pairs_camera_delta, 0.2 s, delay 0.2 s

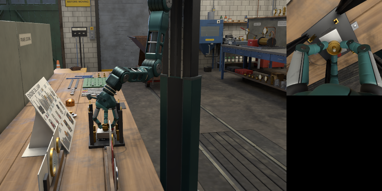R -173 135 1324, -6 94 33, 81 -15 57, 33, tips 0 -25 151, 22 13 151, -21 12 151. Base. Camera 517, -1 -97 -23

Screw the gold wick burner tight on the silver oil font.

position x=+0 y=+0 z=+0 rotation rx=-0.1 ry=-4.1 rz=-1.2 grip=-15 thumb thumb_x=+0 thumb_y=+15 thumb_z=-7 index index_x=-22 index_y=-13 index_z=-12 middle middle_x=+20 middle_y=-11 middle_z=-11 | base forward=+0 left=+0 turn_left=+0.0
